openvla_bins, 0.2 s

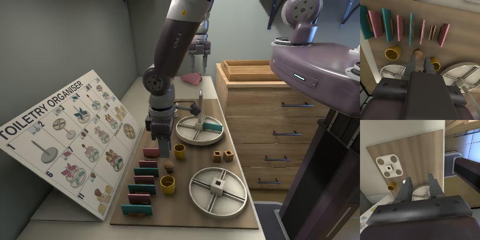R 87 -234 835, 2 85 52, 100 0 -5, 42. L -43 90 538, 3 85 53, 9 -53 85, 24. Base. Camera 449, -2 -85 -52

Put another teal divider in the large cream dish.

128 128 128 128 128 128 113 106 140 118 128 123 125 64 128 128 128
